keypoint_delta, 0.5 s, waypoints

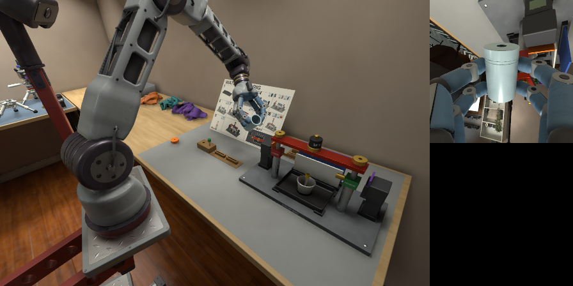R 119 309 659, 17 73 -66, 93 11 36, 34, tips 19 -24 146, 18 26 146, -18 25 146, -18 -25 146. Base. Camera 1291, -3 52 86, 100 6 0

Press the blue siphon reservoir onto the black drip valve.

R607468427531389443506381425t500533484i500455475m500455474r500546474 B500500500
